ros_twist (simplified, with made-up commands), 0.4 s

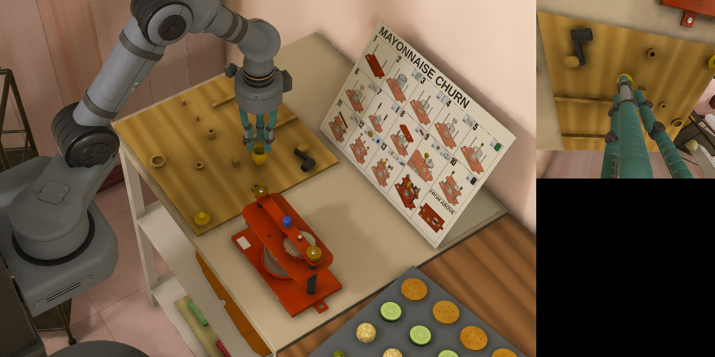R 557 57 902, 0 0 -100, -61 -79 0, 28. Base. Camera -110 -977 2265, 35 53 -77, 83 -55 0

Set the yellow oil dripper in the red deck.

twist: {linear: {x: 0.000, y: 0.000, z: -0.044}, angular: {x: 0.00, y: 0.00, z: -0.02}}
gripper: {position: 0.048}
cmd_vel: {linear: {x: 0.000, y: 0.000}, angular: {z: 0.000}}
